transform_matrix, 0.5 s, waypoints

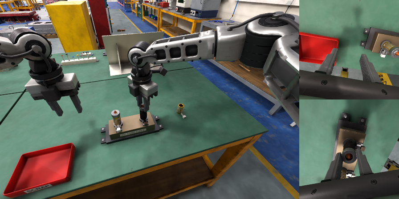R 490 -84 932, 0 0 -100, -88 -47 0, 30. L 475 166 982, 0 0 -100, -1 -100 0, 50. Base. Camera 122 -20 1285, 74 -18 -65, -24 -97 0
right matrix: 0.472 -0.881 0.000 0.490 -0.881 -0.472 -0.003 -0.084 0.002 0.002 -1.000 0.932; gripper: 0.030
left matrix: 1.000 -0.007 -0.003 0.475 -0.007 -1.000 -0.003 0.166 -0.002 0.003 -1.000 0.982; gripper: 0.050
base: 0.000 0.000 0.000

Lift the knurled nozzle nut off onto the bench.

right matrix: 0.999 0.042 0.002 0.489 0.042 -0.999 -0.002 -0.084 0.002 0.002 -1.000 0.936; gripper: 0.000
left matrix: 1.000 -0.007 -0.002 0.475 -0.007 -1.000 -0.003 0.166 -0.002 0.003 -1.000 0.983
